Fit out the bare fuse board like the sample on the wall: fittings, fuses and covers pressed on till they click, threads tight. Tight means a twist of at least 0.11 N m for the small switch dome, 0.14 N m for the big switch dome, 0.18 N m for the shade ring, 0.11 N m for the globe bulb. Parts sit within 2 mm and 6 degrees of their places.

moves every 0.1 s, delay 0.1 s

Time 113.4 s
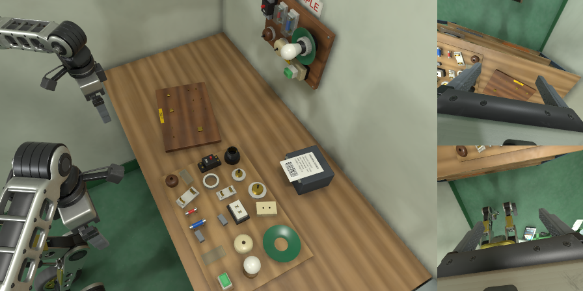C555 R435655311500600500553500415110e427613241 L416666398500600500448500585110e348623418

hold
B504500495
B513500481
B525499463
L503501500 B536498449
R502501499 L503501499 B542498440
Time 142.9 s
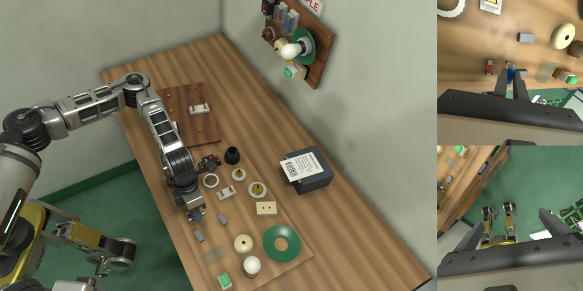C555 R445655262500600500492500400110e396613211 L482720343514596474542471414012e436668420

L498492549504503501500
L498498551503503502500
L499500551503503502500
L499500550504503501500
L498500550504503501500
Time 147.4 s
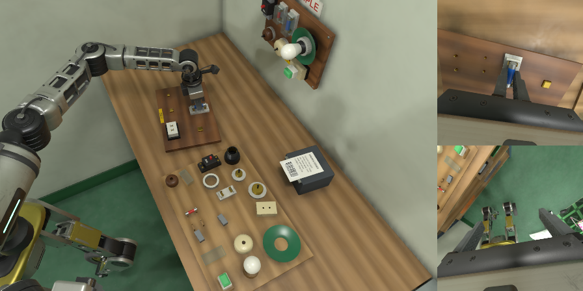C555 R445655262500600500492500400110e396613211 L479726450507600501523500403012e405663442

L498512500498500509500
L499511500499500504500
L499511500500500500500
hold
L499510500500500500500
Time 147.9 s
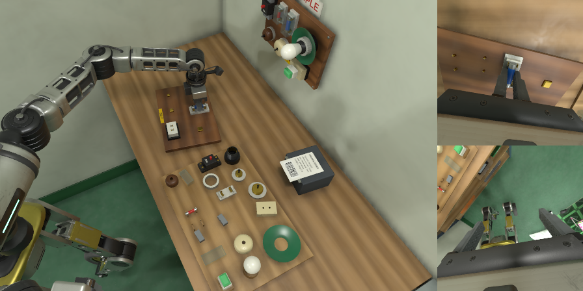C555 R445655262500600500492500400110e396613211 L479726450500600500523499403013e408664441

hold
hold
L500506500
L500503500
L500500500
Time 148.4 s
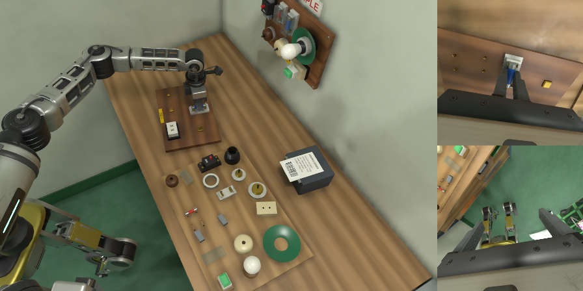C555 R445655262500600500492500400110e396613211 L479726450501600500523499403012e408664441

L500498500
hold
hold
L500498500500500500510
L500498500500500500508
hold
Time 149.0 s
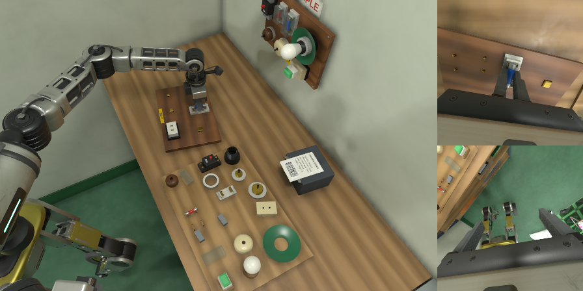C555 R445655262500600500492500400110e396613211 L479726450500600499523499403022e408664441

hold
L501496499
L502488497
L505484489
L511484479
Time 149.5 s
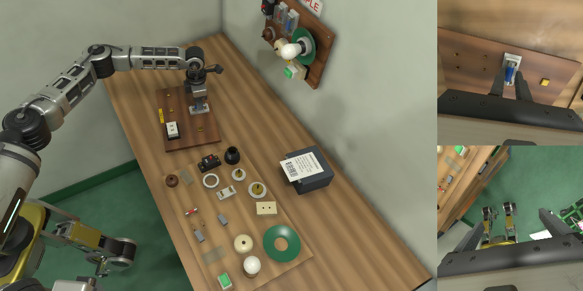C555 R445655262500600500492500400110e396613211 L480722449500600500523499403020e408663441

L517488468500499500500
L521493458
L524497453500499500515
L525499452500499500500
L525500452500499500500e529498481
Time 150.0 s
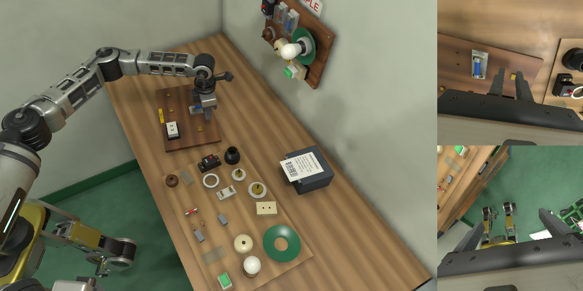C555 R445655262500600500492500400110e396613211 L490718428500600500524500403035e420664435

L524499452500498500500
L524498452
L524499452500499500500
L525499453500499500500
L525499454500499500500
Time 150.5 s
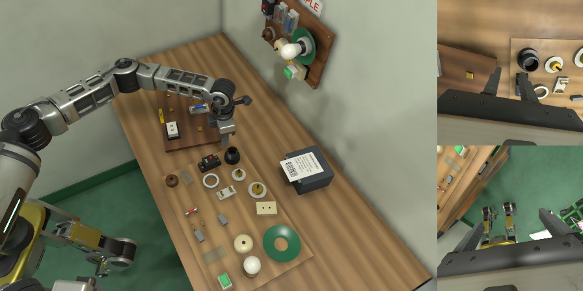C555 R445655262500600500492500400110e396613211 L504717401500600500527500404035e436663420

L522500457500499500500
L518501464
L513504474
L508509485500499499500
L504510493
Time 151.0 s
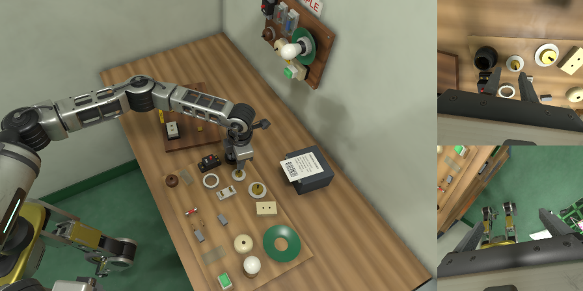C555 R445655262500600500492500400110e396613211 L514718382500600500528500404035e446664405

hold
hold
hold
hold
L499505500
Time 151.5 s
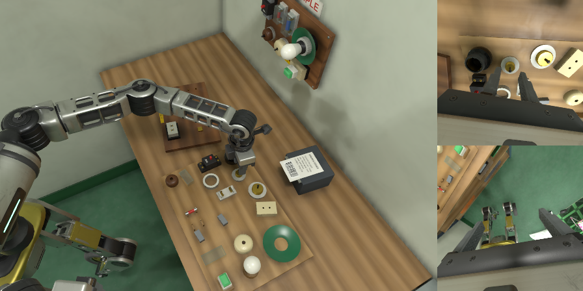C555 R445655262500600500492500400110e396613211 L514720381500600500529500404035e446665405

L499509499
L499508499
L500505500
L500510500
L500517500
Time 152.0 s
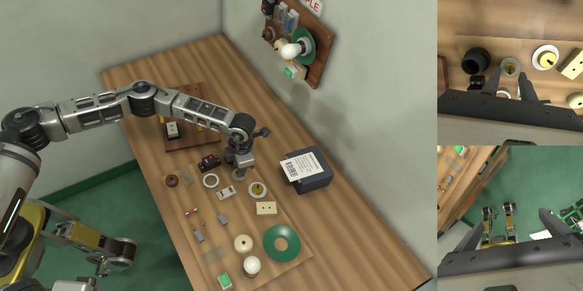C555 R445655262500600500492500400110e396613211 L514725381500600500529500404035e446667405

L500517500
L500513500
L500508500
L500505501
hold
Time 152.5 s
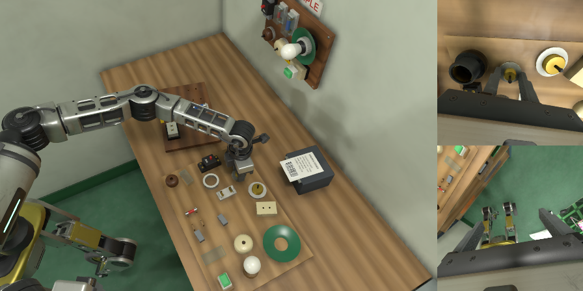C555 R445655262500600500492500400110e396613211 L514731381500600500529500404035e446669404

hold
L500501500500500501496
hold
L500501500500500500496
hold
L500501500500500500496
